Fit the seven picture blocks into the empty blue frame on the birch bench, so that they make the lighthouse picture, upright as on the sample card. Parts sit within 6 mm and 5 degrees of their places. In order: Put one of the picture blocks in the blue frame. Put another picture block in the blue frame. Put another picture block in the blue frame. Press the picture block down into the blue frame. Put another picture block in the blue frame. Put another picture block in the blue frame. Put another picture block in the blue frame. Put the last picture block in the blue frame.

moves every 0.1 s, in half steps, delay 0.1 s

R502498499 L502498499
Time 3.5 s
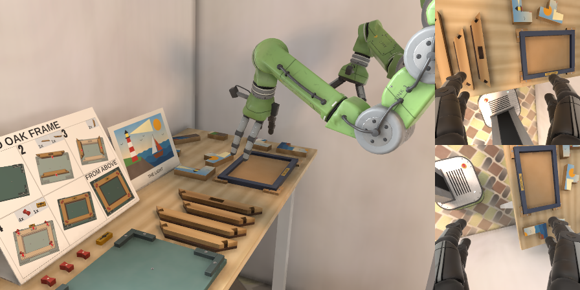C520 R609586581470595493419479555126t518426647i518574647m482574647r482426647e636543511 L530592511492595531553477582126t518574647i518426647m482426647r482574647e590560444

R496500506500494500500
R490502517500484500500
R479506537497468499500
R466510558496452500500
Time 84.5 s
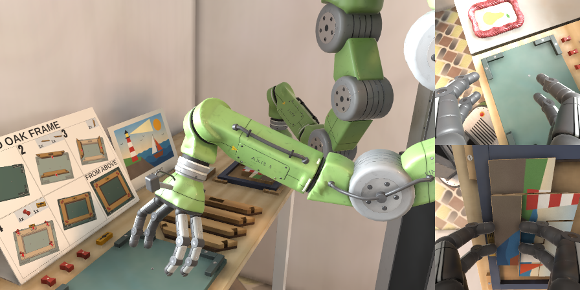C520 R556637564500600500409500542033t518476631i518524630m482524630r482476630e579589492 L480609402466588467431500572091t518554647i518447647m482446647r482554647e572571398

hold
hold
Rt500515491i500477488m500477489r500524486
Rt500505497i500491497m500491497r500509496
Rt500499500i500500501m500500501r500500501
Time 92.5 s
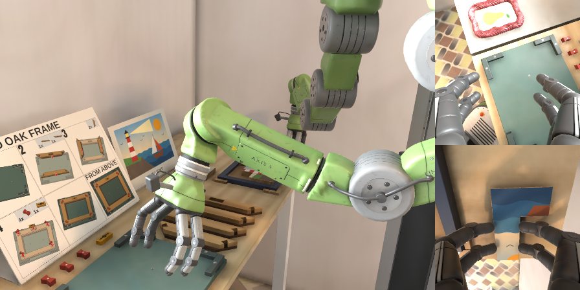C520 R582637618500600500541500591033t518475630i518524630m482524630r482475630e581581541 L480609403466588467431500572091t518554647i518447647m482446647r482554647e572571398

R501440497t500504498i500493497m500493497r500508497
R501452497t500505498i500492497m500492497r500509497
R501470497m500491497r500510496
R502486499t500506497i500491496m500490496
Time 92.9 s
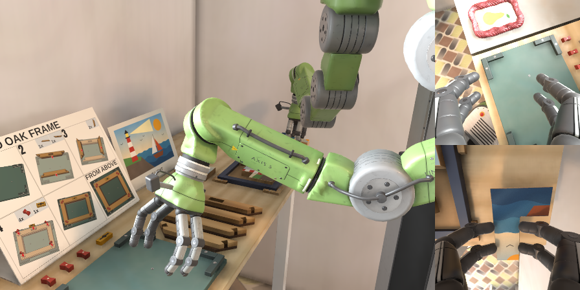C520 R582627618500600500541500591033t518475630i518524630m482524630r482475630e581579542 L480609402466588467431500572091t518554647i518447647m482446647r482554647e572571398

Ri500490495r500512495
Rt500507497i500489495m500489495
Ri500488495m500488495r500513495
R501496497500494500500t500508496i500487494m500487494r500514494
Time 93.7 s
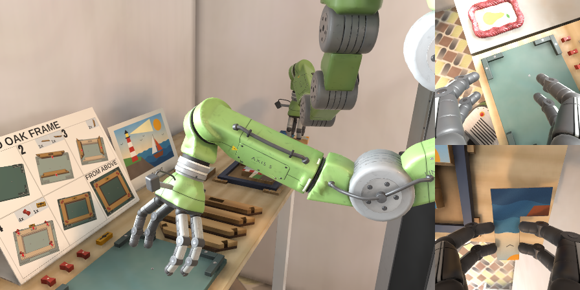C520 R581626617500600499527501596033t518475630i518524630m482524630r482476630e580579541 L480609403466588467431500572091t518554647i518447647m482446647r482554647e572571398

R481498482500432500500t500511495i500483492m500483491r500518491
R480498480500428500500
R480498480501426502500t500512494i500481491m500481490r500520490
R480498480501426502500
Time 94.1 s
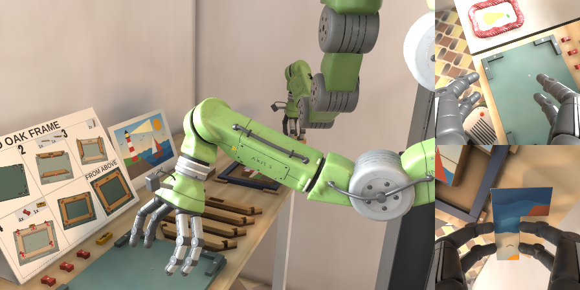C520 R577626613501600500478500598033t518475630i518524630m482524630r482476630e578579537 L480609403466588467431500572091t518554647i518447647m482446647r482554647e572571398

R480498480500426500500t500513493i500480489m500480489r500521489
R480498480500426500500
R480498478498426501500t500514493i500478488m500478488r500523488
R480498480498426501500
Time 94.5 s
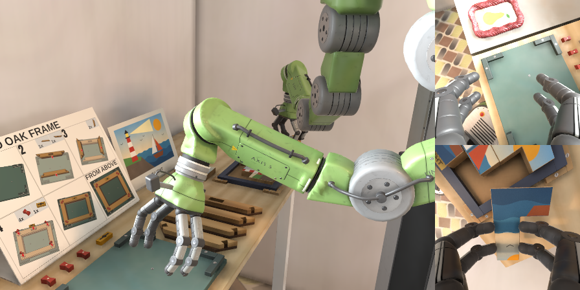C520 R573626609500600500431500572033t518475630i518524630m482524630r482476630e577580534 L480609403466588467431500572091t518554647i518447647m482446647r482554647e572571398

R480498480500426500500t500515492i500477487m500477487r500524487e493490483 Le500502500
R482498479500426500500
R480498480500426500500t500516492i500476486m500475486r500525486
R480500480500426500500t500517491i500475485m500475485r500526485
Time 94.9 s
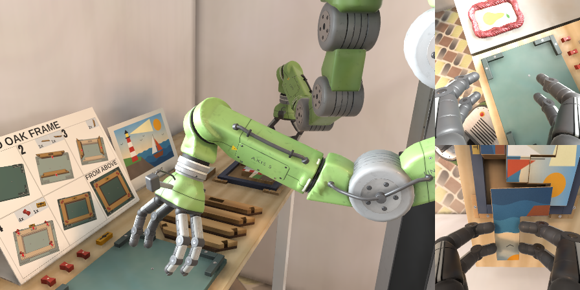C520 R569626606500600500406500533033t518475630i518524630m482524630r482476630e576578531 L480609403466588467431500572091t518554647i518447647m482446647r482554647e572571398

R480498480500428500500
R480498480500428500500i500474484m500473484r500527484
R480498480498426501500t500518490i500473483r500528483
R482498479498426501500i500472483m500472483
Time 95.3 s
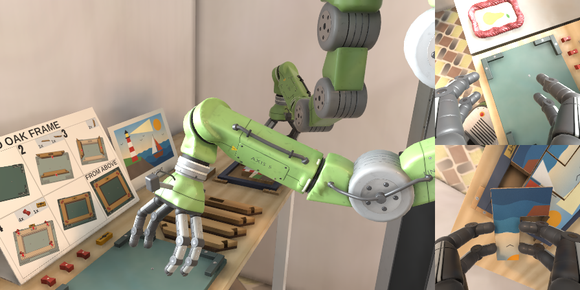C520 R564626602501600500402501480033t518475630i518524630m482524630r482476630e575578527 L480609403466588467431500572091t518554647i518447647m482446647r482554647e572571398

R480498480501426502500t500519489i500472482m500472482r500529482
R480502480501428502500
R482502479500430500500
R486506482500440500500
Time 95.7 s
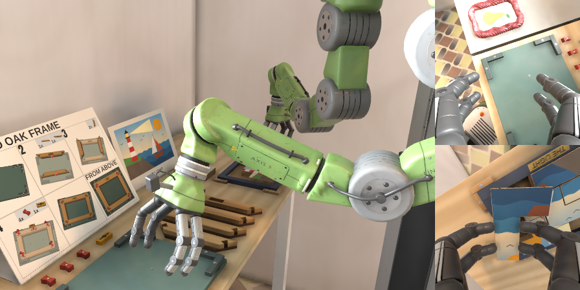C520 R560626598500600500426500432033t518475630i518524630m482524630r482475630e574577523 L480609403466588467431500572091t518554647i518447647m482446647r482554647e572571398

R488514488500452500500
R492518492500468500500
R498518494500484500500
R500512496
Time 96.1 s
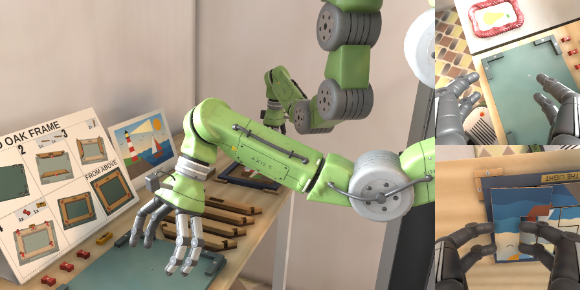C520 R557629596500600500455500411032t518475630i518524630m482524630r482475630e573578521 L480609402466588467431500572091t518554647i518447647m482446647r482554647e572571398

hold
hold
hold
R503502501500500500500
R503506501499498498500
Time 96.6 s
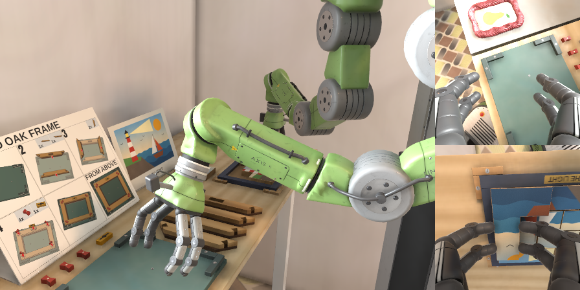C520 R557631595500600500457500410032t518475630i518524630m482524630r482475630e573578521 L480609402466588467431500572091t518554647i518447647m482446647r482554647e572571398

R504510500
R502512499
R502516499
R502514499
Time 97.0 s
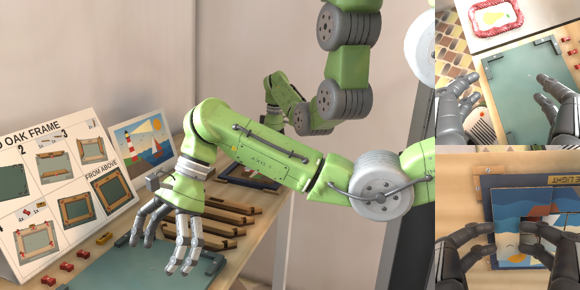C520 R557634596501600500458500409032t518475630i518524630m482524630r482475630e573579521 L480609403466588467431500572091t518554647i518447647m482446647r482554647e572571398

R501510497
R502504499
R502504499
hold
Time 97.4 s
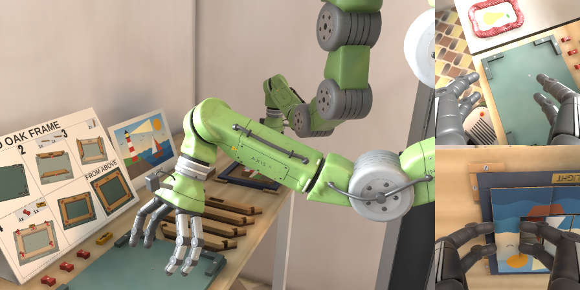C520 R557636596501600500458500409032t518475630i518524630m482524630r482475630e573580521 L480609403466588467431500572091t518554647i518447647m482446647r482554647e572571398

R503502497
hold
R501498497
hold
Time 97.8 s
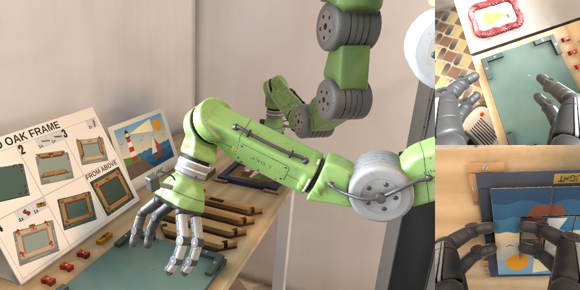C520 R557637596501600500458500409032t518475630i518524630m482524630r482475630e573580521 L480609403466588467431500572091t518554647i518447647m482446647r482554647e572571398

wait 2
Rt500510495i500484493m500484493r500517493
Rt500499500i500499500m500499500r500501500
Ri500501500m500501500r500499500
Rt500498500i500502500m500502500r500498500
Rt500497500i500503500m500503500r500497500
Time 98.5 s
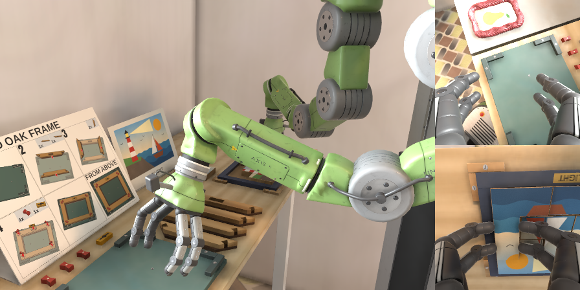C520 R557637596501600500458500409033t518475630i518524630m482524630r482475631e573580521 L480609403466588467431500572091t518554647i518447647m482446647r482554647e572571398

Rt500494500i500507500m500507500r500494500
hold
Rt500497500
hold
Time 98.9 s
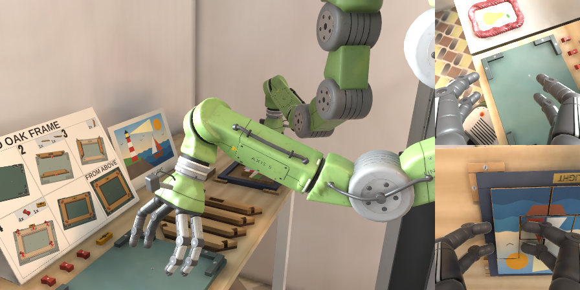C520 R557637596501600500458500409044t518469630i518529630m482529630r482471631e573580521 L480609402466588467431500572091t518554647i518447647m482446647r482554647e572571398

hold
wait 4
R502496499
hold
R502494499
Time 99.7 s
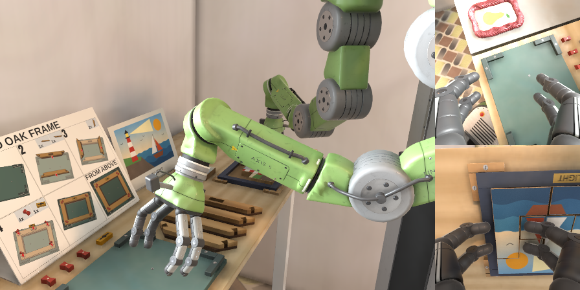C520 R557636596501600500458500409046t518469630i518531630m482531630r482469631e573580521 L480609403466588467431500572091t518554647i518447647m482446647r482554647e572571398

hold
R503496497
R503496497
hold
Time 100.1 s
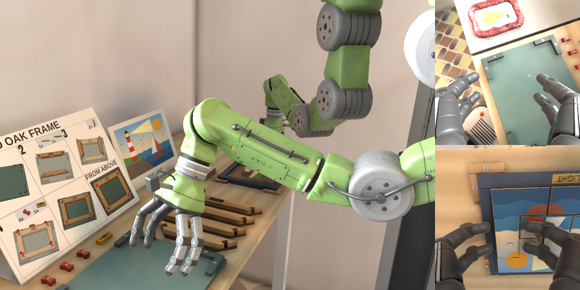C520 R557636596501600500458500409046t518469630i518531630m482531630r482469631e573580521 L480609403466588467431500572091t518554647i518447647m482446647r482554647e572571398

hold
hold
R500490500t500499500i500501500m500501500r500499500
R497478499
R488466492
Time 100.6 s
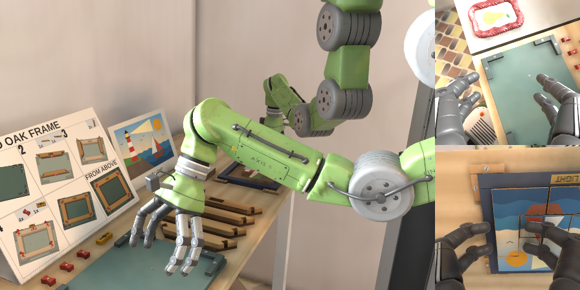C520 R557634596501600500458500409047t518468630i518531630m482531630r482469631e573579521 L480609403466588467431500572091t518554647i518447647m482446647r482554647e572571398

R473458483
R449458474
R428466466
R414478459
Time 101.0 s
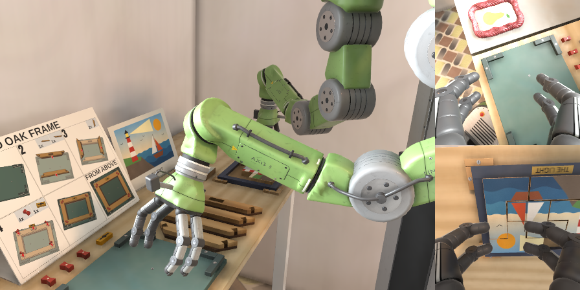C520 R547626591501600501458501409048t518468630i518532630m482532630r482468631e570577519 L480609402466588467431500572091t518554647i518447647m482446647r482554647e572571398

R407490456
R403494453
R401496453499500503500
R403498453
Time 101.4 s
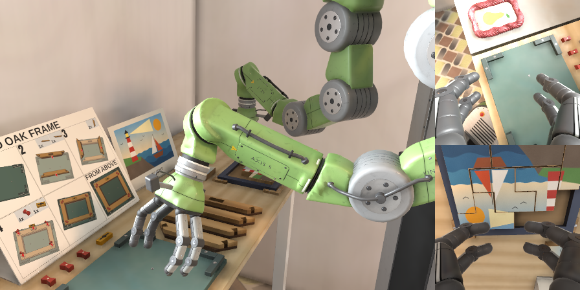C520 R529625583502600500458501409048t518468630i518532630m482532630r482468631e566577517 L480609403466588467431500572091t518554647i518447647m482446647r482554647e572571398

R403498453
R403500453
R403500453
R404504454
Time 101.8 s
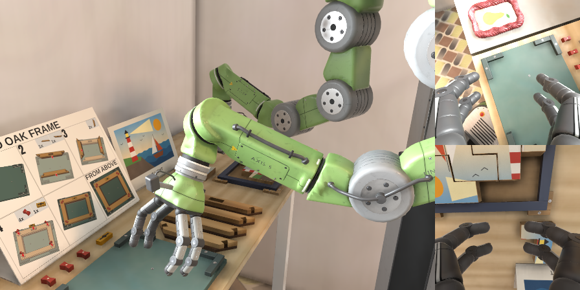C520 R505625572501600500458501409048t518468630i518532630m482532630r482468631e556577517 L480609402466588467431500572091t518554647i518447647m482446647r482554647e572571398

R407510456
R415520460e459494500 Le500502500
R428526466
R450524476
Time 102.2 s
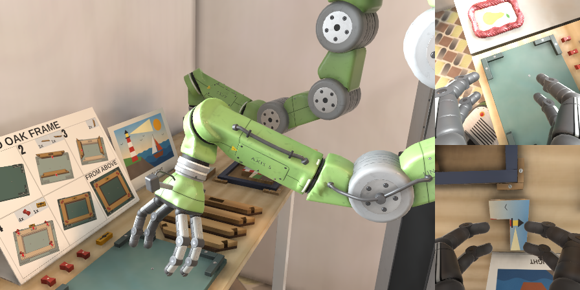C520 R489628565501600500458501409048t518468630i518532630m482532630r482468631e548577517 L480610403466588467431500572091t518554647i518447647m482446647r482554647e572571398

R469518485
R488508492
hold
hold
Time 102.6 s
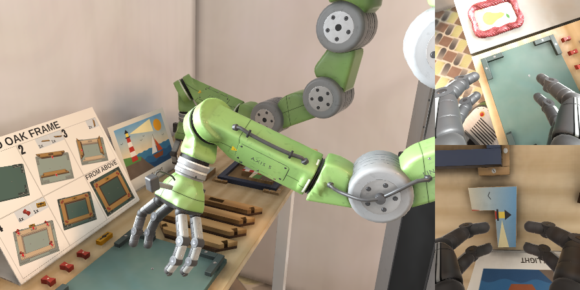C520 R482632562501600500458500409048t518468630i518532630m482532630r482468631e544576517 L480609403466588467431500572091t518554647i518447647m482446647r482554647e572571398

hold
R504518500501500502500
R506538504
R504540505501500502500
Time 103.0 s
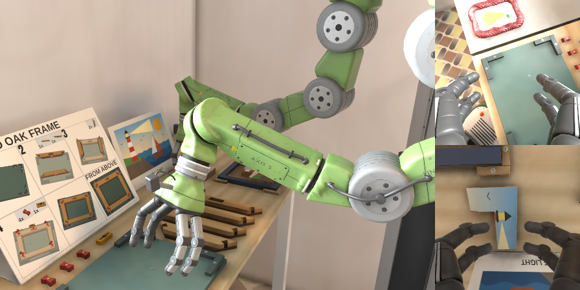C520 R483635562500600500458500409048t518468630i518532630m482532630r482468631e545577517 L480609402466588467431500572091t518554647i518447647m482446647r482554647e572571398

R503526501
R503514497
hold
hold
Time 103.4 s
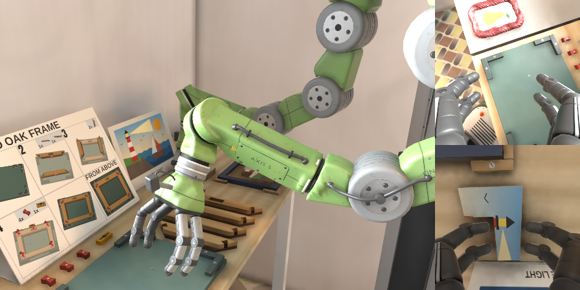C520 R483640563500600500458500409048t518468630i518532630m482532630r482468631e545579517 L480609403466588467431500572091t518554647i518447647m482446647r482554647e572571398

hold
Rt500503500i500497500m500497500r500503500
R502498499t500508500i500492500m500492500r500508500
Rt500511500i500488500m500488500r500512500
Rt500506500i500495500m500495500r500505500
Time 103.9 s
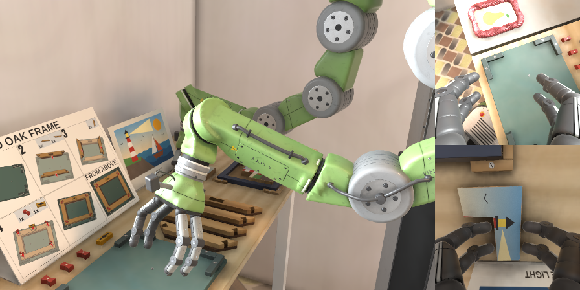C520 R483640563499600500458500409039t518473631i518528630m482528630r482472631e545579517 L480609403466588467431500572091t518554647i518447647m482446647r482554647e572571398

Rt500505498i500493497m500493497r500507497
Rt500512493i500481489m500481489r500519489
Rt500519489i500471481m500472482r500528481
Rt500518490i500474485m500474485r500526485
Ri500473484m500473484r500526484
Rr500527484
Rt500518489
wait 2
R502488499
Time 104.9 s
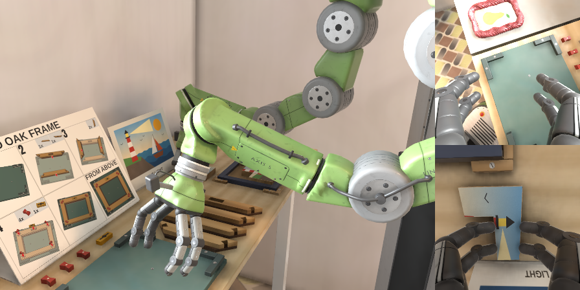C520 R483640563499600500458500409033t519476630i518525629m482525629r482476630e545579517 L480609403466588467431500572091t518554647i518447647m482446647r482554647e572571398

R502472499
R502452499
R502440499
R502444499
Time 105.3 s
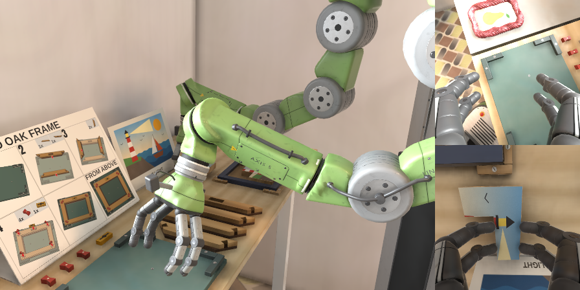C520 R483632563499600500458500409033t519476630i518525630m482525629r482476630e545577517 L480609403466588467431500572091t518554647i518447647m482446647r482554647e572571398

R502460499
R501480497
hold
hold
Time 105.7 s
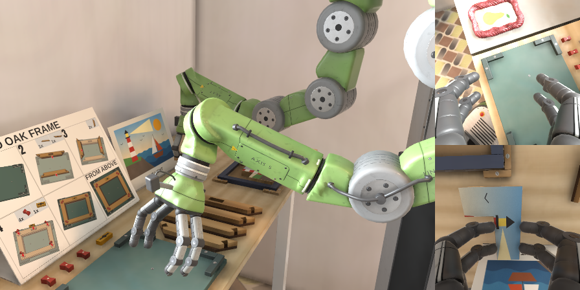C520 R483627563499600500458500409033t519476630i518525630m482525629r482476630e545576517 L480609403466588467431500572091t518554647i518447647m482446647r482554647e572571398

hold
R511496500500510500500
R523496503500522500500
R541498504500540500500
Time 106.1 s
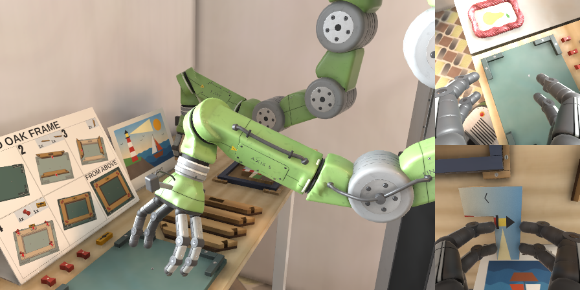C520 R484626563499600500453500412033t519476630i518525630m482525629r482476630e545576517 L480609403466588467431500572091t518554647i518447647m482446647r482554647e572571398

R555498507500554500500
R565498509500566500500
R570498511500574500500
R571498508499576498500
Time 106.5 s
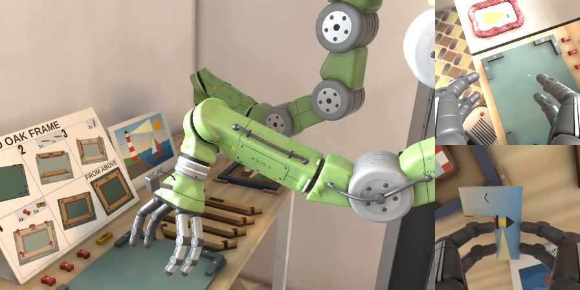C520 R497626565499600501417499444033t519476630i518525630m482525629r482476630e554580514 L480609403466588467431500572091t518554647i518447647m482446647r482554647e572571398

R574498509499576498500
R572498510499576498500
R572500510499576498500
R572502510500574500500
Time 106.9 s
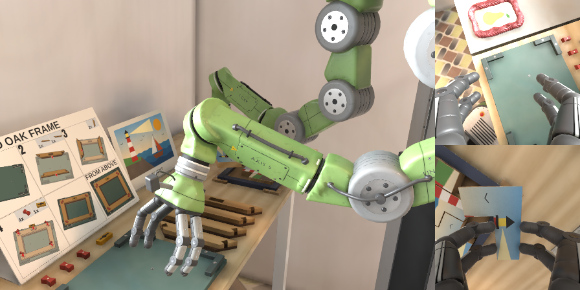C520 R511626567499600501401499489033t519476630i518525630m482525629r482476630e560583512 L480609402466588467431500572091t518554647i518447647m482446647r482554647e572571398

R567506508500570500500
R555512507499556498500
R541518504499542498500
R525520502500524500500
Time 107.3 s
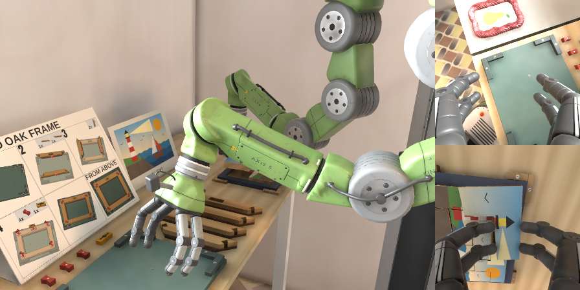C520 R524629569500600501407499538033t519476630i518525630m482525629r482476630e567587508 L480609402466588467431500572091t518554647i518447647m482446647r482554647e572571398

R511516500500510500500
R504508500
hold
R504498498500500500500
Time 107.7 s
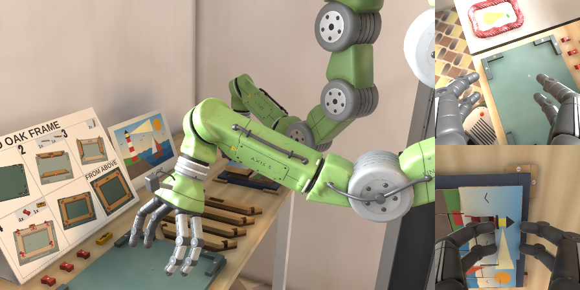C520 R525632570500600500409500542033t519476630i518525630m482525629r482476630e568588508 L480609403466588467431500572091t518554647i518447647m482446647r482554647e572571398

hold
R501498497
Rt500518488
R502500499
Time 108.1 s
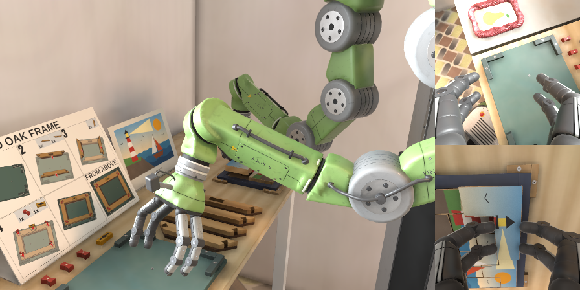C520 R525632569500600500409500542033t519476630i518525629m482525629r482476630e568588508 L480609403466588467431500572091t518554647i518447647m482446647r482554647e572571398

R504502500
R504506500
R504510500
R502514499
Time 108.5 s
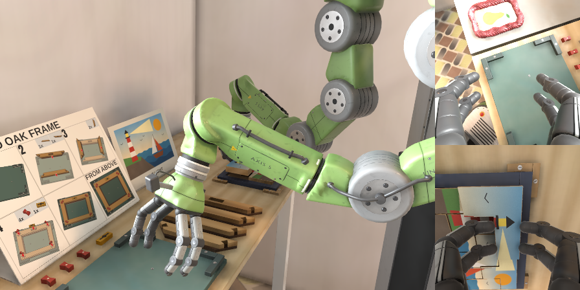C520 R526633570500600500409500542034t520475630i518525629m482525630r482476629e568589508 L480609403466588467431500572091t518554647i518447647m482446647r482554647e572571398

R501516497
R501514497t498519489r501526485
R502508499
R502504499
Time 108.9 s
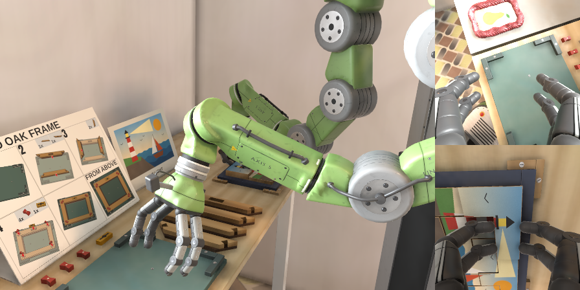C520 R526636570500600500409500542033t519475630i518525630m482525630r482476630e569590507 L480609403466588467431500572091t518554647i518447647m482446647r482554647e572571398

hold
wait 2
Rt501510496i500485494m500484494r500514494
Rt501500500i500499500m500499500r500501500
Rt500499500i500501500m500501500r500499500
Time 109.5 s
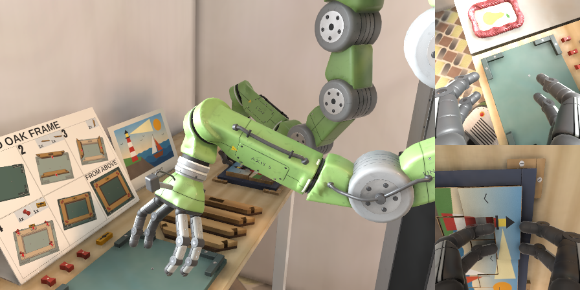C520 R526637570500600500409500542033t517475630i518525630m482525630r482476630e569590507 L480609403466588467431500572091t518554647i518447647m482446647r482554647e572571398

Rt499497500i500502500m500502500r500498500
Rt499497502i500503500m500503500r500497500
Rt500496501i500505500m500505500r500494500
hold
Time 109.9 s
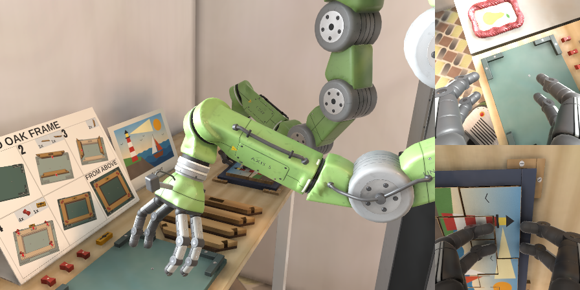C520 R526637570500600500409500542037t517473630i518526630m482526630r482475630e569590507 L480609402466588467431500572091t518554647i518447647m482446647r482554647e572571398

Rt501497500
Rm500502500
Rt501498500
hold
hold
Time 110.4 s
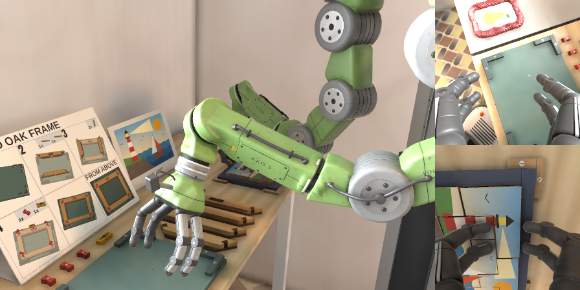C520 R526637570500600500409500542044t518470630i518530630m482531630r482470630e569590507 L480609403466588467431500572091t518554647i518447647m482446647r482554647e572571398

Rt500501500
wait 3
R501496497
hold
R502494499
R502494499t500499500i500501500
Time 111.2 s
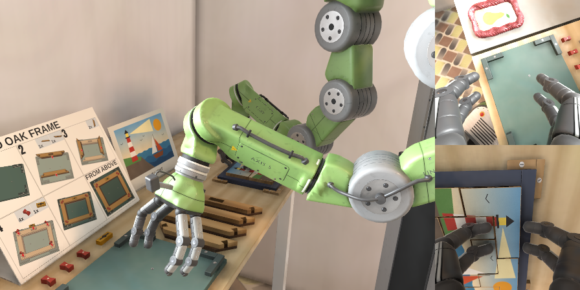C520 R526637570500600500409500542043t518471630i518530630m482531630r482470630e569590507 L480609403466588467431500572091t518554647i518447647m482446647r482554647e572571398

Rr500499500
hold
Ri500500501r500499501
hold
Rt500499500
R502492499
R502484499
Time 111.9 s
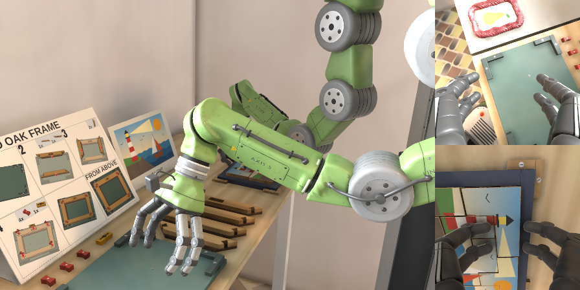C520 R526636570500600500409500542045t518469630i518531631m482531630r482469631e569590507 L480609403466588467431500572091t518554647i518447647m482446647r482554647e572571398

R501472502
R500456509
R495444524
R490438542
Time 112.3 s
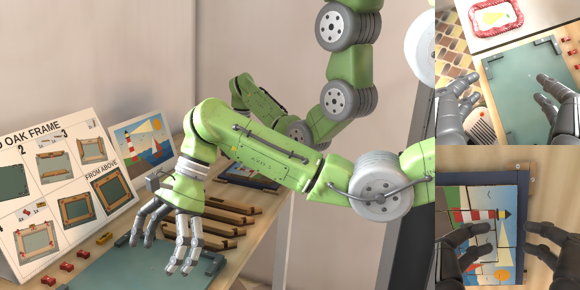C520 R525628572500600501409499542046t518469630i518531631m482531630r482469631e567586511 L480609402466588467431500572091t518554647i518447647m482446647r482554647e572571398

R484436559
R481436572
R480436579
R480436579
